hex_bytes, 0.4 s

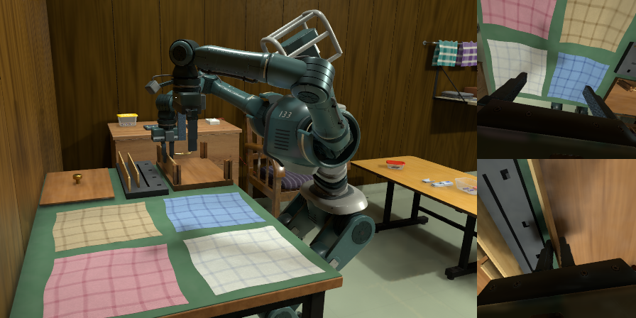R -255 388 1409, 0 100 1, 93 0 37, 14. L -124 213 948, 0 100 0, -34 0 94, 110. Base. Camera 458, 0 26 97, 100 -2 0

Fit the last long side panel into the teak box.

8077F77E9800800800C79800800800800800800000800800800
